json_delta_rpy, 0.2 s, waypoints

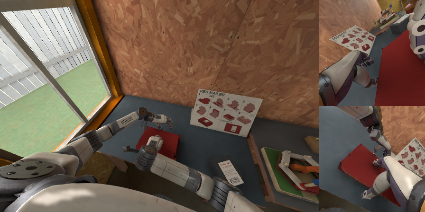R 364 133 120, 5 0 -100, 100 3 5, 96, tips 15 -12 123, 21 105 124, 4 107 126, -13 107 122, -27 102 104. L 554 98 71, 4 -38 -93, -34 87 -37, 52, tips 15 -13 125, 21 -80 126, 4 -80 125, -13 -81 122, -27 -83 109. Camera 127 23 749, 67 20 -72, 28 -96 0

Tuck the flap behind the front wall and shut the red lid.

{"right": {"position": {"x": -8.2, "y": -0.6, "z": -25.9}, "rotation": {"roll": 0.0, "pitch": -3.6, "yaw": 0.0}, "thumb": {"thumb_x": 0.0, "thumb_y": -0.6, "thumb_z": 0.2}, "index": {"index_x": 0.2, "index_y": 0.3, "index_z": -0.1}, "middle": {"middle_x": 0.2, "middle_y": -0.5, "middle_z": -0.5}, "ring": {"ring_x": 0.0, "ring_y": 0.3, "ring_z": 0.2}, "little": {"little_x": -0.6, "little_y": 2.6, "little_z": -1.7}}, "left": {"position": {"x": 0.6, "y": 0.2, "z": 0.1}, "thumb": {"thumb_x": 0.7, "thumb_y": 0.0, "thumb_z": 0.0}, "index": {"index_x": 0.0, "index_y": -0.2, "index_z": 0.0}, "middle": {"middle_x": 0.0, "middle_y": 0.1, "middle_z": 0.0}, "ring": {"ring_x": 0.0, "ring_y": -0.2, "ring_z": 0.0}, "little": {"little_x": 0.0, "little_y": 0.7, "little_z": -0.1}}}
